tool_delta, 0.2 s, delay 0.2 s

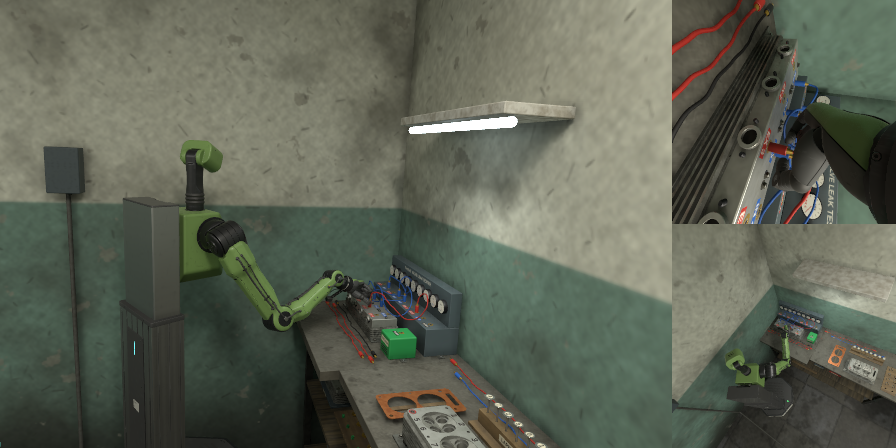R 182 611 1743, 83 54 -14, 16 0 99, 14, tips 16 27 106, 17 67 108, 7 44 67, -10 41 60. Base. Camera 1513, 1 16 99, 100 -5 0

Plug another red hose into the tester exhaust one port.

R502499497500500500501t501500499i500501500m499499507r500499506 B500500500
